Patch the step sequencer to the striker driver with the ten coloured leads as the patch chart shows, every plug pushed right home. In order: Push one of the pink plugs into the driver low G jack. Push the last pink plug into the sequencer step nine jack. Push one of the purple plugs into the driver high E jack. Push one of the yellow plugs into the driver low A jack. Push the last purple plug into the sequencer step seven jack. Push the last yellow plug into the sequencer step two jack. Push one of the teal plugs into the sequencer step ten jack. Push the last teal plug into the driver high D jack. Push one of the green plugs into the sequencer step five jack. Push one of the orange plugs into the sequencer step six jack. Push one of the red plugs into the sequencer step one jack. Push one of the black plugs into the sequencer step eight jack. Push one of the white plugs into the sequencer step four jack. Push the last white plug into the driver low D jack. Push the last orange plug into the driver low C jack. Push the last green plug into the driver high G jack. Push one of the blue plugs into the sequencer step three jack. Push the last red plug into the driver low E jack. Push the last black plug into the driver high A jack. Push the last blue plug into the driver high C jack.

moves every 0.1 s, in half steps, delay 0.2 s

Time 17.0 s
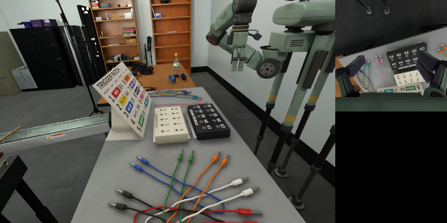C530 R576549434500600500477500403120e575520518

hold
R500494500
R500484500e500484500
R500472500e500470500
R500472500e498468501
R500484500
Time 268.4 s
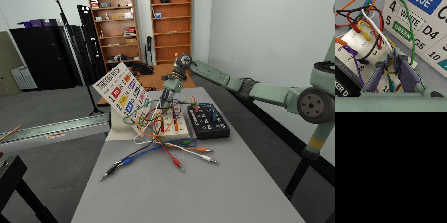C530 R489590425452578459434500575013e600581437

R500530500
R500528500
hold
hold
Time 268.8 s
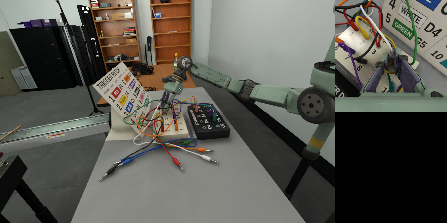C530 R490593425452577459434499575013e600582437

R500514500
R500518500
R500524500
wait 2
R500512500501500497500
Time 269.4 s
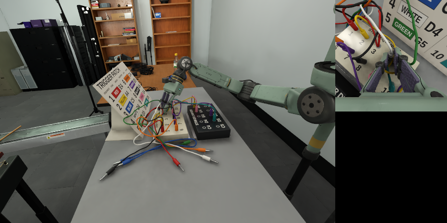C530 R490593425451577458434499575013e601583437

R500502500500500500510
R500498500500500500508
hold
hold
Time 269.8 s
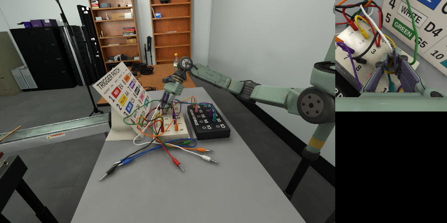C530 R490593425451576458434499575013e601584437

R501498502
R507488508
R517472515
R528456526
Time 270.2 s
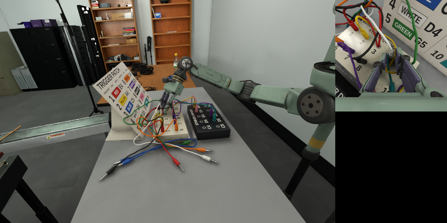C530 R490593425451577458434499575021e601583437

R532446530
R531440528
R527436519501502497500
R526422505503510490500
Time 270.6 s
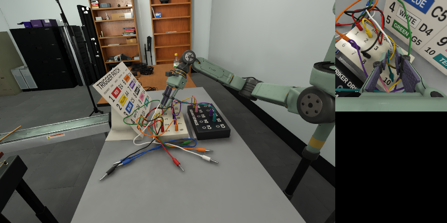C530 R495584430451577458434499575021e604577439

R524410490505520481524
R522416469509532468500
R522432452511540459500
R524452432512546456500
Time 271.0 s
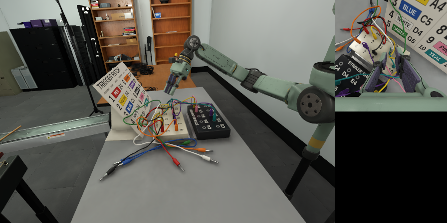C530 R500570431453580463440502580021e605568440

R528462420512548456500e481378486
R533478405512546456500e486364476
R536492397511544457472e479370465
R537506390509542459500e467400462
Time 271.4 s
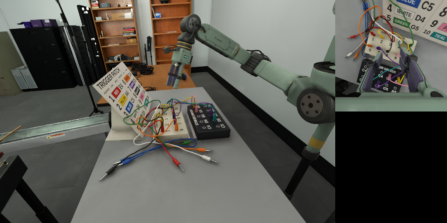C530 R505558416474595484473509596045e600537438

R539516389510542461500
R538526392509538464500
R537536390509538464500
R536546397507538465500
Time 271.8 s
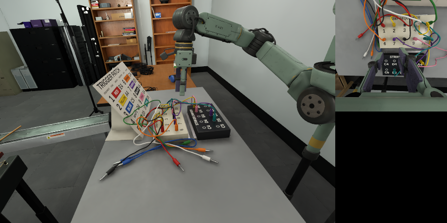C530 R513559393499600496505504600031e592520430

R534554398509538464500e419506470
R532562403508538462500e413524471
R530570408508540462500e415522465
R524582421510544461500
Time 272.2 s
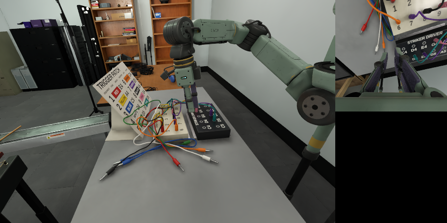C530 R520569372523597499531494595017e576518424

R521588433510542461500
R514588454506530472500
R508578473502518484500
R504556490
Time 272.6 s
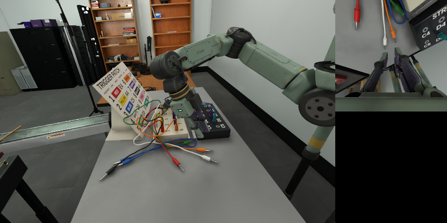C530 R524586356548587495553476581017e562524417

R501536497500502500500
R500520500
R500508500
hold
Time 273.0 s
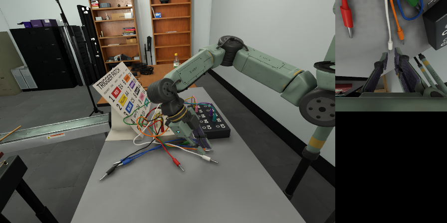C530 R525596354552585493556473579017e560528417

hold
hold
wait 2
R502514504
R502526506499498498500
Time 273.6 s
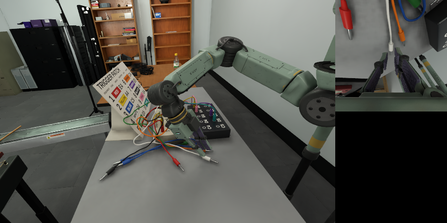C530 R525597354551586493556473579017e560528418

R503532507
R502530506
R504522505
R504516505
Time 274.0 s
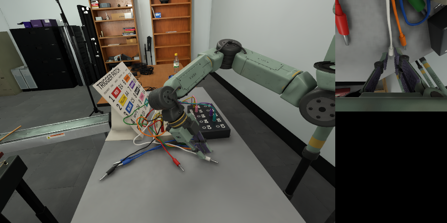C530 R525602355552585493555473579017e559531418

R502512504
R501508502
hold
hold
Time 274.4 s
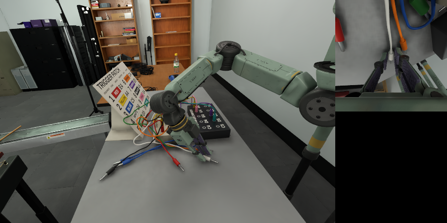C530 R526606356552585493555473579017e559533419

R500500500500500500483
hold
hold
hold
hold
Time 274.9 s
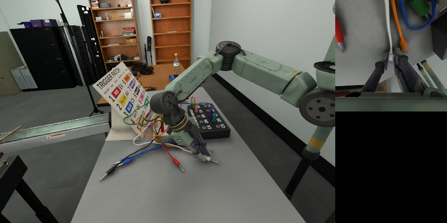C530 R526606356552585493555473579014e559533419

hold
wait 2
R500486500
R500468500
R500438500
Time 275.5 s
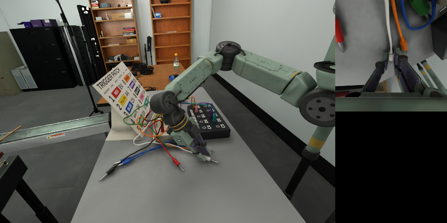C530 R526606356552585493555473579013e559532419

R500416500
R500410500
R502420499
R500448500
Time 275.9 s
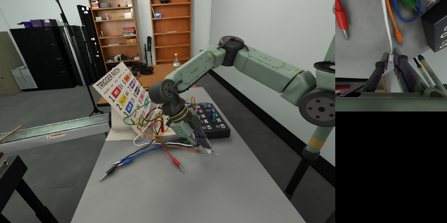C530 R526592356551585493555473579013e562525418

R500480500
hold
hold
R500500500
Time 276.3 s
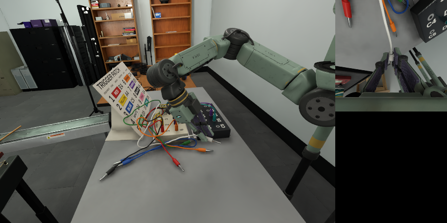C530 R526583356552585493555473579013e563521417

hold
B499499500
B495495500
B487489500
B476481500
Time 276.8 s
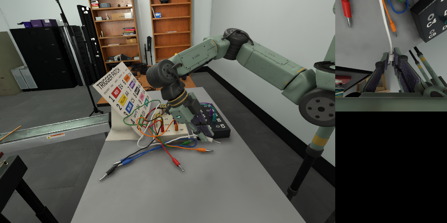C530 R526583356552585493555473579013e564521418

B466473500
B459466500
B455462500
B452460500
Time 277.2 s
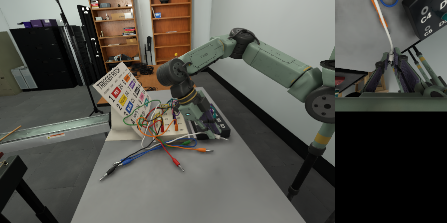C530 R536583360552585493554473579013e573522422

B450460500
B453462500
B457465500
B465471500
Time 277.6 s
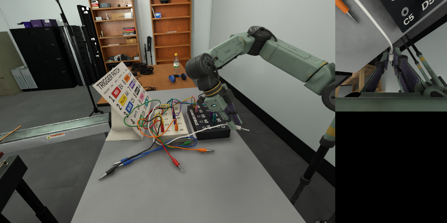C530 R562583373552585493555473579013e602521436

B472477500
B481485500
B492493500
hold
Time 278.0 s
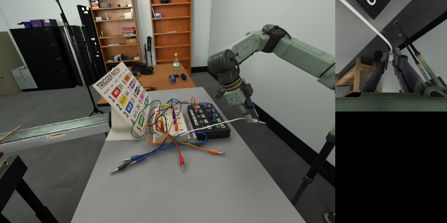C530 R577583381552585493555473579013e614521442

hold
hold
hold
hold
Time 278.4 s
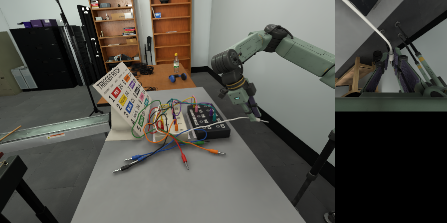C530 R579583382552585493555473579013e616522443

hold
hold
hold
R500492500500498504500
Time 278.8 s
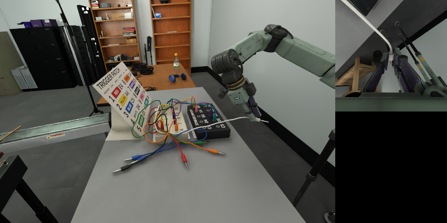C530 R579583382552585493555473579013e616521443

R500484500502496510500
R500480500503492518500e516494508
R498480501503488524500e518508517
R495478504503486529500e525500518
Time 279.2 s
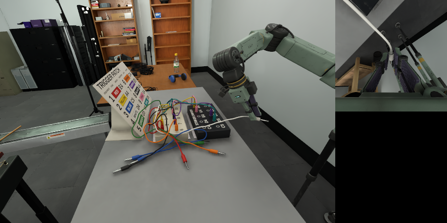C530 R579581382548588495554475580013e618520444

R490474506503484533500e531484513
R485472506503484535500e529488514
R480470508503484535500e521512520
R472470511503484535500e518514518
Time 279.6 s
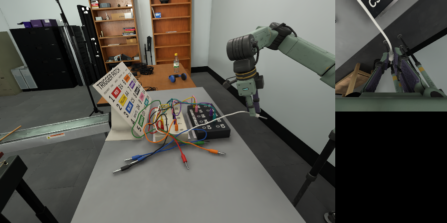C530 R577576383528596501550484585013e624519447

R467470514503484535500e523502514
R461470516503484535500e527494513
R458470519504484537500e529496514
R454470521504484537500e528502517
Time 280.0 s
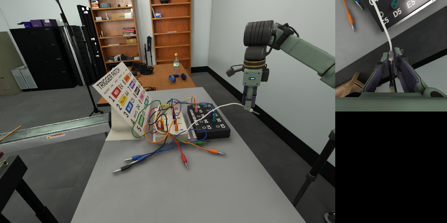C530 R572571385506600506544492590013e627520450

R453472521504484537500
R450474520503484535500
R448478521503484535500
R449482523504484537500
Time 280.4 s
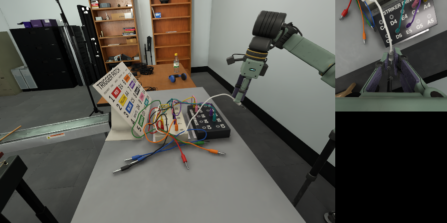C530 R563565389479597508534499594013e633520453

R447486524504482537500
R451494522504482537500
R453500521504484537500
R458506519504484537500
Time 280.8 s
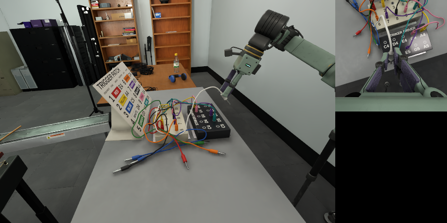C530 R553561394455589508522503597013e638524457

R462512518503484535500
R466520518502484538500
R471528514502484538500
R477536512502484538500
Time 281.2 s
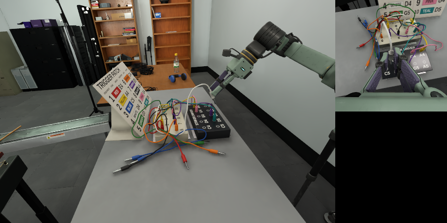C530 R544562398433574504510503599013e644534462

R482542509503484535500
R489552509502486527500
R491560506502490521500
R496554502
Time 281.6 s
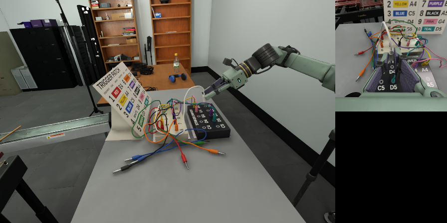C530 R538569401415553497497501600013e654555467

R499536498
R500520500
R500510500
hold
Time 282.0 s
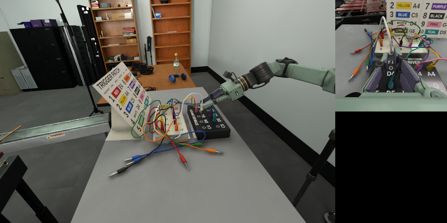C530 R538578402412547494493500600013e656563467

hold
hold
hold
hold
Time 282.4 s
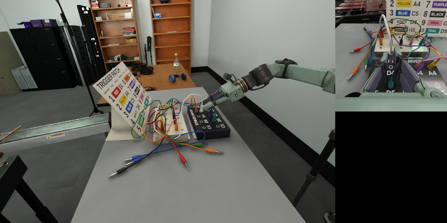C530 R538580402412547494494500600013e656564467

hold
R500512500501500502500
R500524500
R499530498499500503500
R499528498
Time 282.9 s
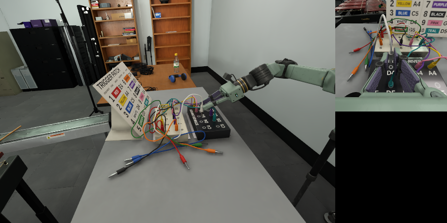C530 R538580402412547495494500600013e656565467

R502528499
R503528501501500497500e504506500
R500522500501500487500
R498514501503500475500
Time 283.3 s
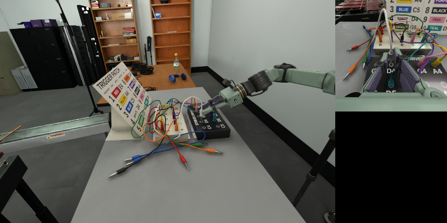C530 R537587402411546494493500600013e657571466

R500510500504500466500
R500510500503500460500
R498506501503500460500
R498506501504500462500
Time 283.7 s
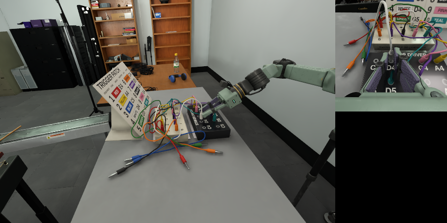C530 R537589402418558495493500600013e653562466

R497514499503500475500
R499524498
R500532500
R500536500
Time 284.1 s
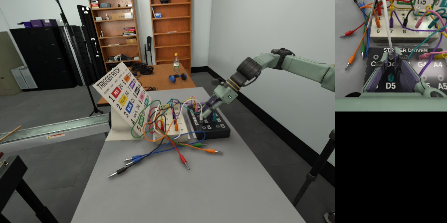C530 R537589402434575495493500600013e645550465

R498530501e495504498
R500524500
hold
hold
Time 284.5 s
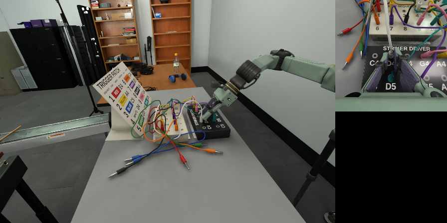C530 R537592402434575495493500600013e645551465

R500512500500500496500
R500502500500500500510
R500498500500498500508
hold
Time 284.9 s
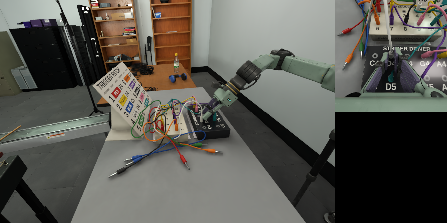C530 R537592402433574496493500600013e646551465

hold
R500498500
R509488501
R522476502
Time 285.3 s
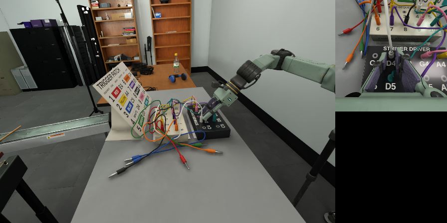C530 R537592402433574495492500600021e646551465

R538460504
R545450504
R542444502
R533444502501502497500
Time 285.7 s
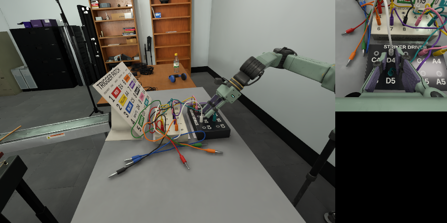C530 R541587402433574495492500600021e649548465

R524426497503504490500
R517406489505506481524
R502410473509510464500
R490424459514516449500e373406433
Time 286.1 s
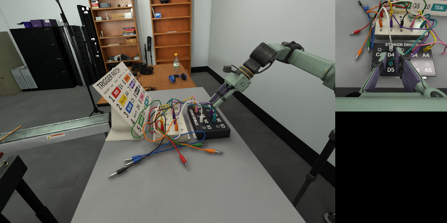C530 R549575402435576497494499600021e654541465

R479444442515520442500e334442414
R473470429513520441500e335458396
R467498418511522442500e350460380
R464520411512524443472e362474368
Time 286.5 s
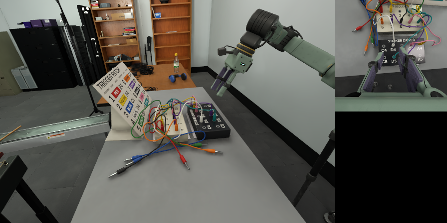C530 R548559395461592508502493600042e632524454

R464544411509524447500
R465562419506522450500
R469576428505522453500
R471588434505522453500e421550385
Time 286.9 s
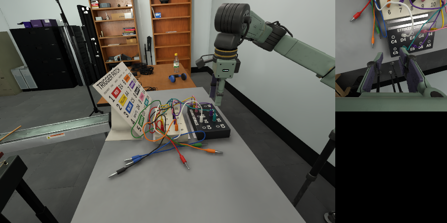C530 R540562378503599516513484598038e603519429

R475598448504522455500e437552392
R480598461501520461500e455548404
R487592477500514474500e471540434
R492578486499508487500e485524463
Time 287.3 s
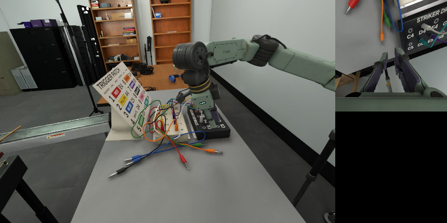C530 R534581364542590514522475594017e583532401

R496556495499504498500e494514490
R499536498
R501518502
R499508503
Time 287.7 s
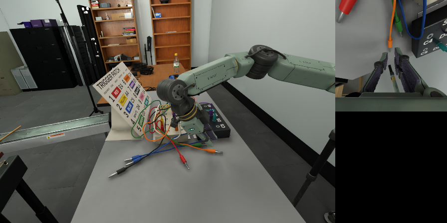C530 R532595361551585511525473593017e580536396

R498502501
hold
hold
hold
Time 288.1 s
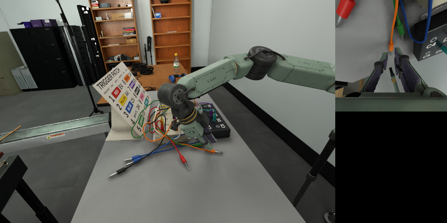C530 R532597361551586511525473593017e580537396

hold
R502514504
R501528508499502498500
R502534510
R501530508
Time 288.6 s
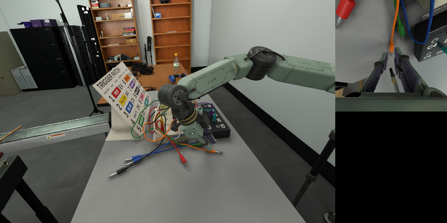C530 R532600362551585511526473593017e580538397

R502522506
R502516504
R501510502
R501508502
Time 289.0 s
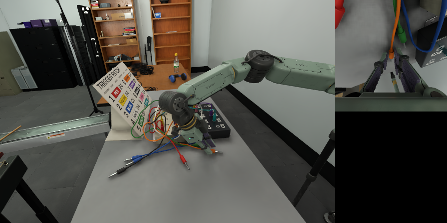C530 R533605363551585510526473593017e580540398

hold
hold
R500502500500500500483
hold
hold
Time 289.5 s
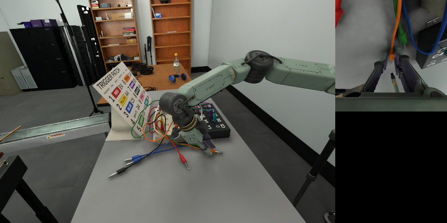C530 R533606363551585510526474593017e580540399

hold
hold
hold
hold
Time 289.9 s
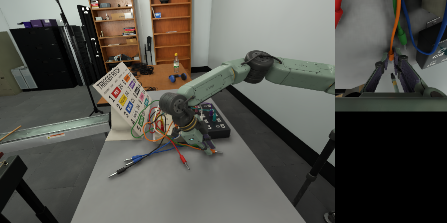C530 R533606363551585510526474593013e580541399

hold
hold
hold
R498502501
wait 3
